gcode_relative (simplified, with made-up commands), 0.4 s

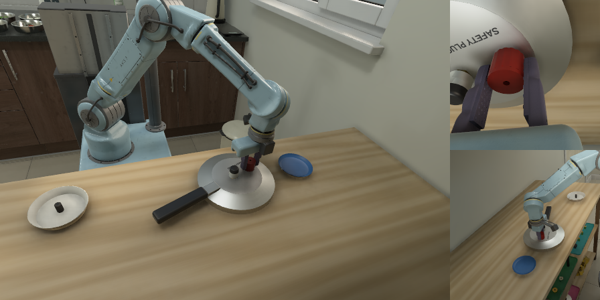R 437 399 55, 0 0 -100, -16 99 0, 32. Camera 880 90 509, -70 34 -63, 35 93 10

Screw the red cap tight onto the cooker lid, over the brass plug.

G91 G1 X12.4 Y-5.0 Z-0.3 A-0.2 B-0.4 C-49.9 S0.8
